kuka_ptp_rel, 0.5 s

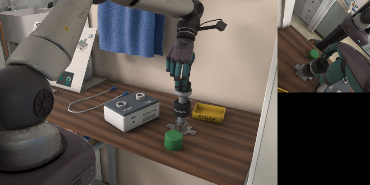R joints -11 59 -41 57 16 107 148, 556 -113 173, -1 0 -100, -99 -14 1, 54, tips 15 12 124, 24 81 125, 6 81 125, -10 40 66, -22 39 59. Torso joints 677. Base. Camera -189 -396 489, 78 47 -41, 51 -86 -1

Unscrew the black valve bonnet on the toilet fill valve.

PTP_REL {A1 -0.69, A2 -0.07, A3 0.09, A4 0.54, A5 -1.42, A6 -1.11, A7 -2.19}
GRIP(25.0)
SET_thumb({thumb_x 1.8, thumb_y 26.7, thumb_z -4.4})
SET_index({index_x -1.4, index_y -17.0, index_z -2.3})
SET_middle({middle_x -1.0, middle_y -17.1, middle_z -3.0})
SET_ring({ring_x 0.1, ring_y -0.1, ring_z -1.6})
SET_little({little_x 0.3, little_y 0.5, little_z -2.0})
